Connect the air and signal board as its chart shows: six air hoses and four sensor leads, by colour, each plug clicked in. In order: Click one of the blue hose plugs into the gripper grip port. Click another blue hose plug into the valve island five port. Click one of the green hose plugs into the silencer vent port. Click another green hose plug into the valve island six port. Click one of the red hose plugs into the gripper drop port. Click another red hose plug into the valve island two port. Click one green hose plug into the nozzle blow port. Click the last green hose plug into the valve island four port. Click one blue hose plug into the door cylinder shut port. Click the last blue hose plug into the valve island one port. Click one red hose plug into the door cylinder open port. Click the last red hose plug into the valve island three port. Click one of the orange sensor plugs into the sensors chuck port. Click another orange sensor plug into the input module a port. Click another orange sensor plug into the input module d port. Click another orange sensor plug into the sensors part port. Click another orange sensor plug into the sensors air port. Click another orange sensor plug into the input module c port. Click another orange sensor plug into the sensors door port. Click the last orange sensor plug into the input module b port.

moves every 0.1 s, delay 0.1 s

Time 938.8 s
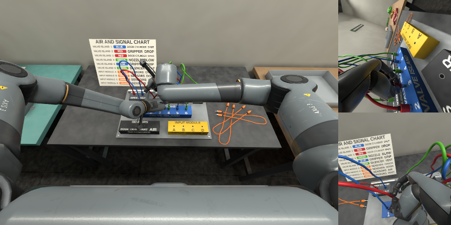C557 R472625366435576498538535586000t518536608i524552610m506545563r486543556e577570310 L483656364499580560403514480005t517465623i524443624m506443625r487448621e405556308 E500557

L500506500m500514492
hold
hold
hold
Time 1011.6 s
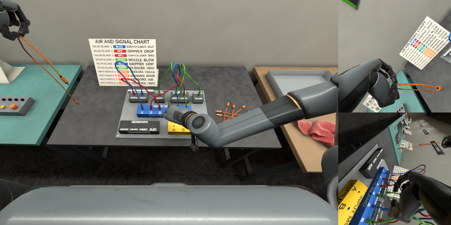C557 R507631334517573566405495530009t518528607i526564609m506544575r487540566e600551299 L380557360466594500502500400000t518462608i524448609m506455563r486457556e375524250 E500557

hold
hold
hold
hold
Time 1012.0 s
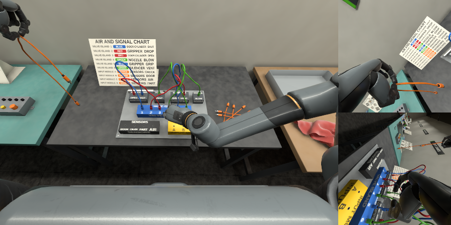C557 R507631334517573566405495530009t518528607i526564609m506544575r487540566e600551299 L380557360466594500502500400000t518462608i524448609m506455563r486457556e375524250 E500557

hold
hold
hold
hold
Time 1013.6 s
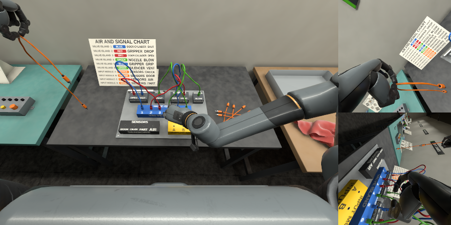C557 R507631334517573566405495530009t518528607i526564609m506544575r487540566e600551299 L380557360466594500502500400000t518462608i524448609m506455563r486457556e375524250 E500557

hold
hold
hold
hold
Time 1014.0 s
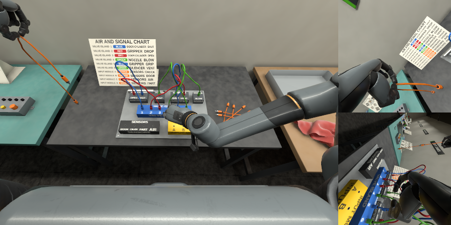C557 R507631334517573566405495530009t518528607i526564609m506544575r487540566e600551299 L380557360466594500502500400000t518462608i524448609m506455563r486457556e375524250 E500557

hold
hold
hold
hold
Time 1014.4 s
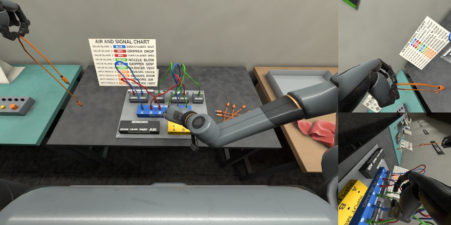C557 R507631334517573566405495530009t518528607i526564609m506544575r487540566e600551299 L380557360466594500502500400000t518462608i524448609m506455563r486457556e375524250 E500557

hold
hold
hold
hold
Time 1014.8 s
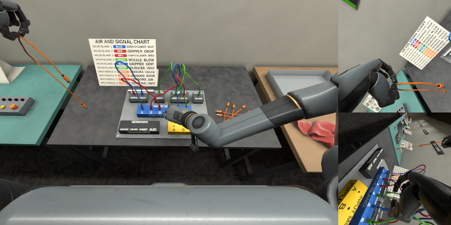C557 R507631334517573566405495530009t518528607i526564609m506544575r487540566e600551299 L380557360466594500502500400000t518462608i524448609m506455563r486457556e375524250 E500557

hold
hold
hold
hold
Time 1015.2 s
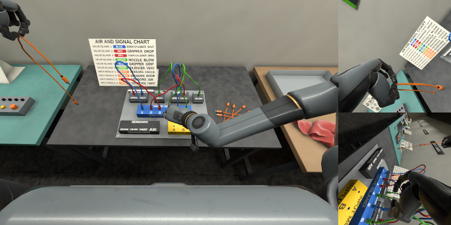C557 R507631334517573566405495530009t518528607i526564609m506544575r487540566e600551299 L380557360466594500502500400000t518462608i524448609m506455563r486457556e375524250 E500557

hold
hold
hold
hold
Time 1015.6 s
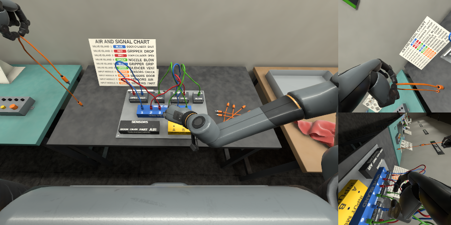C557 R507631334517573566405495530009t518528607i526564609m506544575r487540566e600551299 L380557360466594500502500400000t518462608i524448609m506455563r486457556e375524250 E500557

hold
hold
hold
hold
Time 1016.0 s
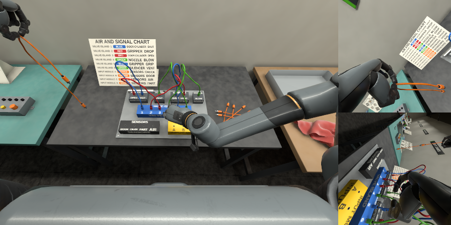C557 R507631334517573566405495530009t518528607i526564609m506544575r487540566e600551299 L380557360466594500502500400000t518462608i524448609m506455563r486457556e375524250 E500557

hold
hold
hold
hold
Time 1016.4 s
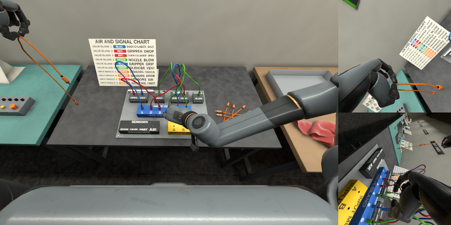C557 R507631334517573566405495530009t518528607i526564609m506544575r487540566e600551299 L380557360466594500502500400000t518462608i524448609m506455563r486457556e375524250 E500557

hold
hold
hold
hold
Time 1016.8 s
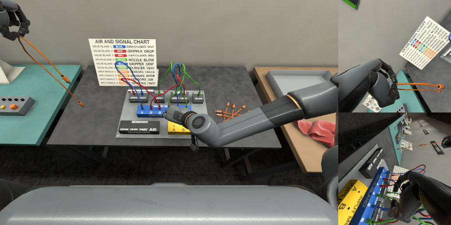C557 R507631334517573566405495530009t518528607i526564609m506544575r487540566e600551299 L380557360466594500502500400000t518462608i524448609m506455563r486457556e375524250 E500557

hold
hold
hold
hold
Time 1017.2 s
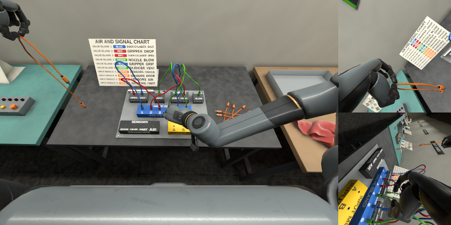C557 R507631334517573566405495530009t518528607i526564609m506544575r487540566e600551299 L380557360466594500502500400000t518462608i524448609m506455563r486457556e375524250 E500557

hold
hold
hold
hold
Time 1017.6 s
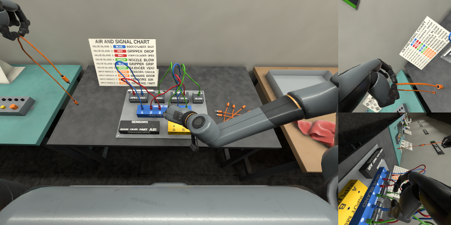C557 R507631334517573566405495530009t518528607i526564609m506544575r487540566e600551299 L380557360466594500502500400000t518462608i524448609m506455563r486457556e375524250 E500557

hold
hold
hold
hold
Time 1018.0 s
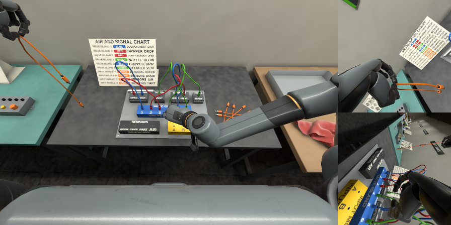C557 R507631334517573566405495530009t518528607i526564609m506544575r487540566e600551299 L380557360466594500502500400000t518462608i524448609m506455563r486457556e375524250 E500557

hold
hold
hold
hold
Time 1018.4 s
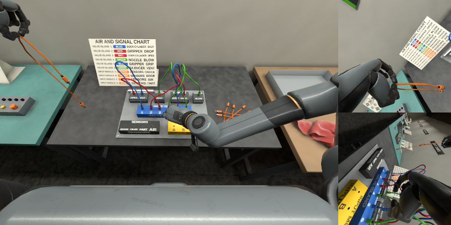C557 R507631334517573566405495530009t518528607i526564609m506544575r487540566e600551299 L380557360466594500502500400000t518462608i524448609m506455563r486457556e375524250 E500557

hold
hold
hold
hold
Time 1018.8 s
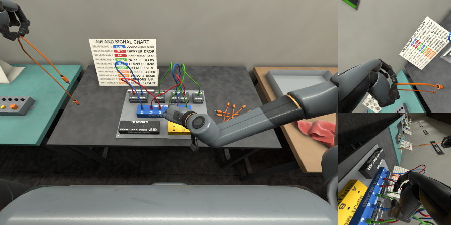C557 R507631334517573566405495530009t518528607i526564609m506544575r487540566e600551299 L380557360466594500502500400000t518462608i524448609m506455563r486457556e375524250 E500557

hold
hold
hold
hold
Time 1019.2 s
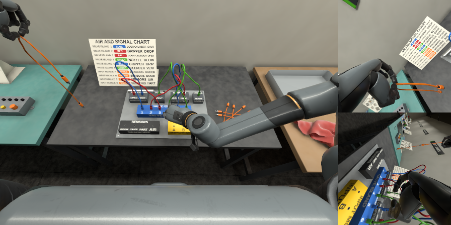C557 R507631334517573566405495530009t518528607i526564609m506544575r487540566e600551299 L380557360466594500502500400000t518462608i524448609m506455563r486457556e375524250 E500557

hold
hold
hold
hold
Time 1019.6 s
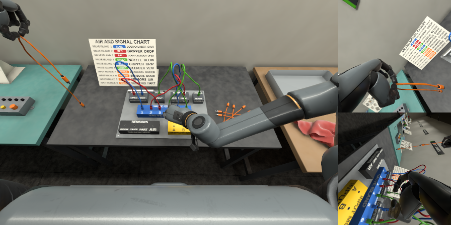C557 R507631334517573566405495530009t518528607i526564609m506544575r487540566e600551299 L380557360466594500502500400000t518462608i524448609m506455563r486457556e375524250 E500557

hold
hold
hold
hold
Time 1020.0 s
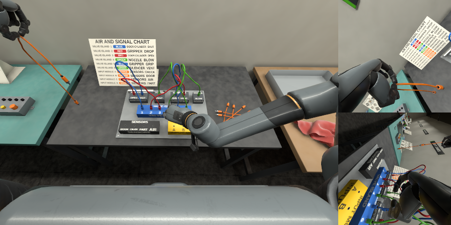C557 R507631334517573566405495530009t518528607i526564609m506544575r487540566e600551299 L380557360466594500502500400000t518462608i524448609m506455563r486457556e375524250 E500557

hold
hold
hold
hold
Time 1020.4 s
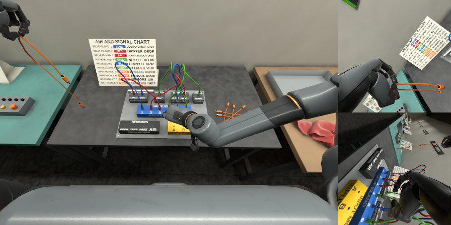C557 R507631334517573566405495530009t518528607i526564609m506544575r487540566e600551299 L380557360466594500502500400000t518462608i524448609m506455563r486457556e375524250 E500557

hold
hold
hold
hold
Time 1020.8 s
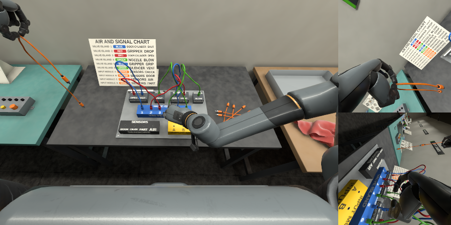C557 R507631334517573566405495530009t518528607i526564609m506544575r487540566e600551299 L380557360466594500502500400000t518462608i524448609m506455563r486457556e375524250 E500557

hold
hold
hold
hold
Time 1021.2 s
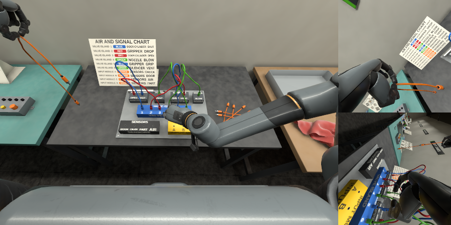C557 R507631334517573566405495530009t518528607i526564609m506544575r487540566e600551299 L380557360466594500502500400000t518462608i524448609m506455563r486457556e375524250 E500557

hold
hold
hold
hold
